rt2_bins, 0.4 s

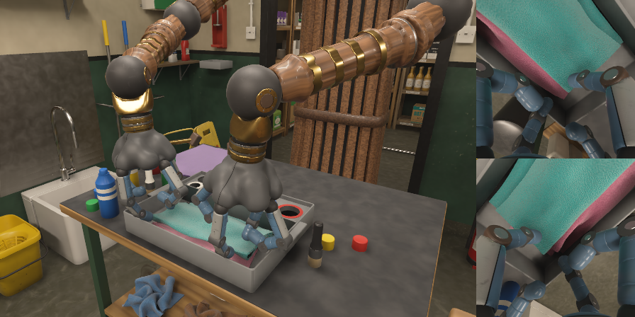R 821 -99 61, 0 12 -99, 100 0 0, 43, tips 0 -43 180, 34 0 132, 0 19 178, -34 0 132. L 820 114 60, 0 -12 -99, -100 1 0, 39, tips 0 39 177, 35 0 132, 0 -19 177, -34 0 132. Base. Camera 1231 398 428, -77 -52 -37, -56 83 0

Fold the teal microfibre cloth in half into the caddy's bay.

0 127 128 130 128 128 128 201 128 132 125 128 128 128 127 125 128 128 128 128 128 128 130 128 128 128 200 128 128 128 128 128 128 127 132 128 128 128 128 128 128 128
